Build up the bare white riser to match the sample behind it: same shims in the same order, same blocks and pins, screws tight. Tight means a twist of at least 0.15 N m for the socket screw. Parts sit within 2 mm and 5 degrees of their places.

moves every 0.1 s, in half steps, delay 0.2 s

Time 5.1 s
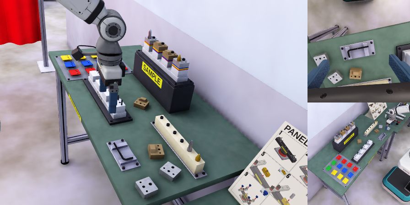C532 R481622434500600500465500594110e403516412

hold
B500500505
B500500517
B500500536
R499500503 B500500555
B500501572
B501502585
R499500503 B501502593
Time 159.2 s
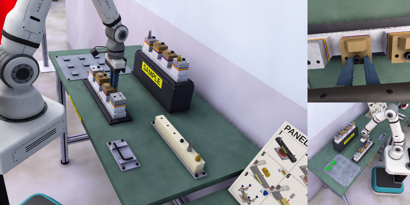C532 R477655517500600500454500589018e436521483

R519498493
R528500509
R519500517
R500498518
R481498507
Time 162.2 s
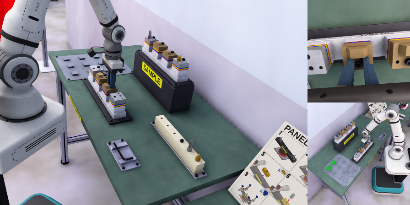C532 R475655515500600500454501589016e435520482

R521500516
R503500521
R481500507
R471498494
R480498492
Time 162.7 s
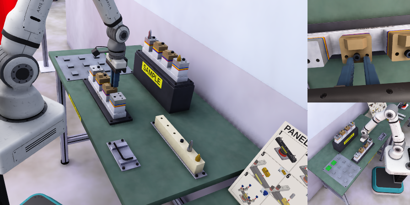C532 R478655518500600500454500589019e437521483

R497496495
R504496498
R504498500
hold
hold
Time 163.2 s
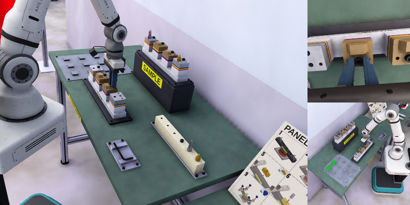C532 R477655516500600500454500589016e435520481

hold
R499484498
R503468496
R514464487
R529470473500500500506
R551486454
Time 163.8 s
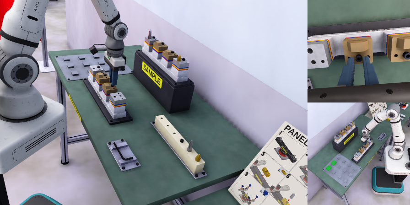C532 R477651516500600500454500589016e433519479

R569502436
R580510426
R584512420
R586510419
R587512418
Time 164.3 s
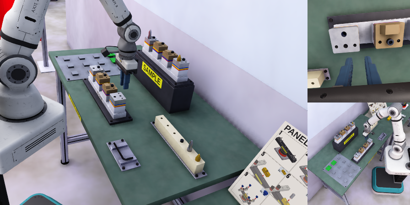C532 R492648502500600501454499589022e438519473

R587514418
R587512418
R587512418
R587512418
R587512418
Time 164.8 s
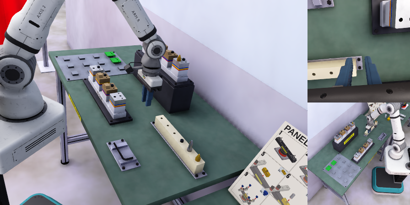C532 R515651480500600501454499589022e453525466

R586512419
R583514423
R576518431
R558520446
R540520463
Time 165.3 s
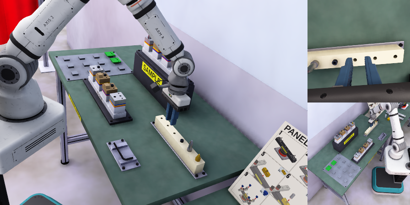C532 R538655457500600501454499589022e468535457

R520516482
R507510492
R502504499
hold
hold
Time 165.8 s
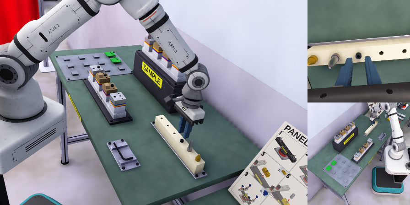C532 R547659448500600500454500589022e476541452

R500512500
R500524500
R500528500
R500526500
R500518500
